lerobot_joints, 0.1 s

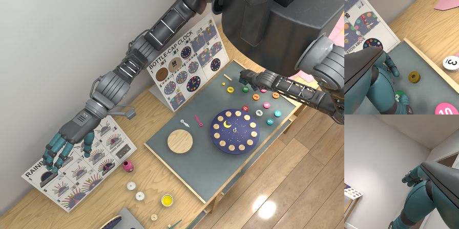R joints 57 12 -30 92 5 -57 32, 747 -83 649, 72 16 -67, 67 6 74, 96, tips 15 -12 123, 21 106 124, 4 106 125, -13 107 122. L joints -22 29 -79 105 -3 -39 -21, -73 -54 35, -1 0 -100, 14 99 0, 25, tips 17 -19 106, 16 -75 107, 7 -44 74, -10 -40 66. Torso joints 561. Base. Camera 677 313 1439, -24 -34 -91, -71 70 -8
{"right_j1.pos": 56.6, "right_j2.pos": 12.5, "right_j3.pos": -30.0, "right_j4.pos": 91.6, "right_j5.pos": 5.0, "right_j6.pos": -56.6, "right_j7.pos": 32.1, "right_grip.pos": 100, "right_thumb_x.pos": 15.0, "right_thumb_y.pos": -12.1, "right_thumb_z.pos": 123.0, "right_index_x.pos": 21.1, "right_index_y.pos": 105.7, "right_index_z.pos": 124.2, "right_middle_x.pos": 4.0, "right_middle_y.pos": 106.4, "right_middle_z.pos": 125.3, "right_ring_x.pos": -12.5, "right_ring_y.pos": 106.7, "right_ring_z.pos": 121.6, "left_j1.pos": -22.1, "left_j2.pos": 28.5, "left_j3.pos": -78.5, "left_j4.pos": 105.4, "left_j5.pos": -3.5, "left_j6.pos": -38.7, "left_j7.pos": -21.3, "left_grip.pos": 26, "left_thumb_x.pos": 16.6, "left_thumb_y.pos": -19.4, "left_thumb_z.pos": 106.3, "left_index_x.pos": 16.3, "left_index_y.pos": -74.5, "left_index_z.pos": 107.4, "left_middle_x.pos": 6.6, "left_middle_y.pos": -43.7, "left_middle_z.pos": 74.5, "left_ring_x.pos": -9.7, "left_ring_y.pos": -40.4, "left_ring_z.pos": 65.8, "t1.pos": 560.9, "forward.pos": 0.0, "left.pos": 0.0, "turn_left.pos": 0.0}

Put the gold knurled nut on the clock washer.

{"right_j1.pos": 56.6, "right_j2.pos": 12.4, "right_j3.pos": -30.0, "right_j4.pos": 91.5, "right_j5.pos": 4.8, "right_j6.pos": -56.5, "right_j7.pos": 32.1, "right_grip.pos": 100, "right_thumb_x.pos": 14.9, "right_thumb_y.pos": -12.0, "right_thumb_z.pos": 123.1, "right_index_x.pos": 21.1, "right_index_y.pos": 105.6, "right_index_z.pos": 124.3, "right_middle_x.pos": 3.9, "right_middle_y.pos": 106.3, "right_middle_z.pos": 125.3, "right_ring_x.pos": -12.6, "right_ring_y.pos": 106.7, "right_ring_z.pos": 121.6, "left_j1.pos": -29.1, "left_j2.pos": 25.4, "left_j3.pos": -75.3, "left_j4.pos": 101.4, "left_j5.pos": -13.2, "left_j6.pos": -35.1, "left_j7.pos": -15.6, "left_grip.pos": 26, "left_thumb_x.pos": 16.5, "left_thumb_y.pos": -19.3, "left_thumb_z.pos": 106.3, "left_index_x.pos": 16.2, "left_index_y.pos": -74.6, "left_index_z.pos": 107.4, "left_middle_x.pos": 6.6, "left_middle_y.pos": -43.7, "left_middle_z.pos": 74.6, "left_ring_x.pos": -9.8, "left_ring_y.pos": -40.4, "left_ring_z.pos": 65.5, "t1.pos": 560.9, "forward.pos": 0.0, "left.pos": 0.0, "turn_left.pos": 0.0}
